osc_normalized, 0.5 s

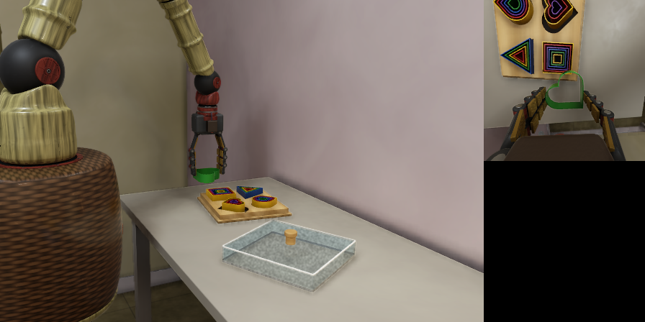R 557 222 94, 0 1 -100, -100 10 0, 79. Base. Camera -90 -1054 446, 51 83 -22, 86 -52 2

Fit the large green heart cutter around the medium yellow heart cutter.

[-0.028, -0.606, -0.010, -0.004, -0.002, 0.578, -0.18, 0.000, 0.000, 0.000]
